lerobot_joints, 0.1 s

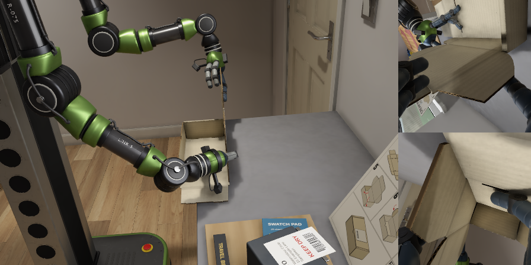R joints 10 -2 56 -62 49 -83, 492 -98 819, 34 81 -47, -90 14 -41, 66, tips 0 -20 147, 12 38 145, -12 89 140. L joints 6 2 96 16 -85 -110, 500 125 951, 1 -80 -60, 35 57 -75, 85, tips 0 52 146, 12 -50 147, -12 -50 146. Torso joints 763. Base. Camera 454 -1041 1423, -3 88 -47, 100 -2 -9
{"right_j1.pos": 10.2, "right_j2.pos": -2.5, "right_j3.pos": 56.1, "right_j4.pos": -62.0, "right_j5.pos": 49.3, "right_j6.pos": -82.7, "right_grip.pos": 52, "right_thumb_x.pos": 0.0, "right_thumb_y.pos": -19.7, "right_thumb_z.pos": 146.7, "right_index_x.pos": 11.5, "right_index_y.pos": 38.3, "right_index_z.pos": 145.2, "right_middle_x.pos": -11.5, "right_middle_y.pos": 89.0, "right_middle_z.pos": 140.0, "left_j1.pos": 6.1, "left_j2.pos": 1.9, "left_j3.pos": 95.5, "left_j4.pos": 15.7, "left_j5.pos": -85.4, "left_j6.pos": -109.7, "left_grip.pos": 67, "left_thumb_x.pos": 0.0, "left_thumb_y.pos": 51.5, "left_thumb_z.pos": 145.6, "left_index_x.pos": 11.5, "left_index_y.pos": -50.4, "left_index_z.pos": 146.6, "left_middle_x.pos": -11.5, "left_middle_y.pos": -50.2, "left_middle_z.pos": 146.3, "t1.pos": 763.3, "forward.pos": 0.0, "left.pos": 0.0, "turn_left.pos": 0.0}

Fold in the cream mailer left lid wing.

{"right_j1.pos": 10.2, "right_j2.pos": -2.2, "right_j3.pos": 54.4, "right_j4.pos": -60.1, "right_j5.pos": 50.8, "right_j6.pos": -86.5, "right_grip.pos": 55, "right_thumb_x.pos": 0.0, "right_thumb_y.pos": -19.7, "right_thumb_z.pos": 146.2, "right_index_x.pos": 11.5, "right_index_y.pos": 39.1, "right_index_z.pos": 147.3, "right_middle_x.pos": -11.5, "right_middle_y.pos": 96.8, "right_middle_z.pos": 134.1, "left_j1.pos": 3.5, "left_j2.pos": 1.2, "left_j3.pos": 98.0, "left_j4.pos": 10.4, "left_j5.pos": -91.6, "left_j6.pos": -96.7, "left_grip.pos": 67, "left_thumb_x.pos": 0.0, "left_thumb_y.pos": 50.8, "left_thumb_z.pos": 145.5, "left_index_x.pos": 11.5, "left_index_y.pos": -50.7, "left_index_z.pos": 146.6, "left_middle_x.pos": -11.5, "left_middle_y.pos": -50.1, "left_middle_z.pos": 146.6, "t1.pos": 762.9, "forward.pos": -0.2, "left.pos": -0.1, "turn_left.pos": 0.0}
